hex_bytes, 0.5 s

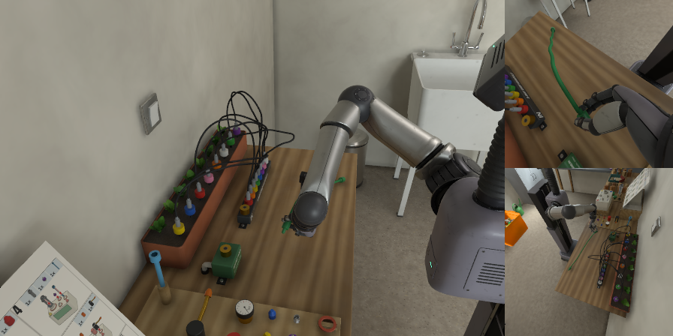R 64 680 756, -62 52 59, 72 68 15, 11, tips 14 26 105, 21 48 106, 6 51 105, -8 36 46. Base. Camera 808, -3 56 83, 100 5 0

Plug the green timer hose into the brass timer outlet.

76856898EC739D5402FFF80A8557D07F37D17EE7F87E07ED800800800800800800
